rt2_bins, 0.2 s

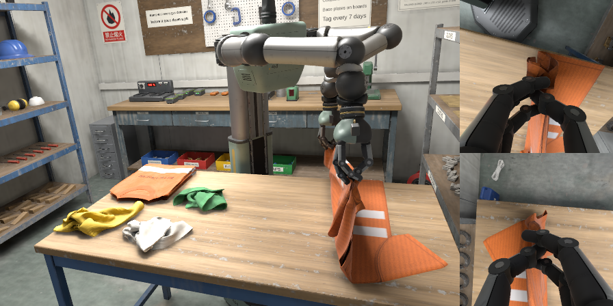R 740 -379 1072, 23 -24 -94, -73 -68 -1, 0, tips 0 4 139, 23 -10 139, 0 16 149, -23 -6 141. L 349 36 964, 7 -8 -99, 73 68 0, 0, tips 0 0 141, 23 9 139, 0 -14 148, -23 5 141. Base. Camera 1221 -1103 1449, -77 55 -33, 61 79 -8

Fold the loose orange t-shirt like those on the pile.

0 131 132 132 127 127 128 255 128 128 128 128 128 128 128 128 128 128 128 128 129 130 131 128 128 129 255 128 128 128 128 128 128 128 128 128 128 128 128 128 128 128
